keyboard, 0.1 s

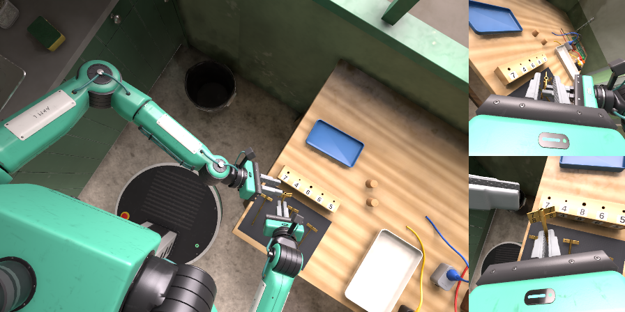R 156 929 -92, 9 79 60, 99 1 -16, 7. L 132 868 -31, 89 38 -24, 4 -59 -80, 26. Camera 1017, 0 100 7, 100 0 0

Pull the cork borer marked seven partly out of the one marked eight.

R> x7 L> d1 f1 s1
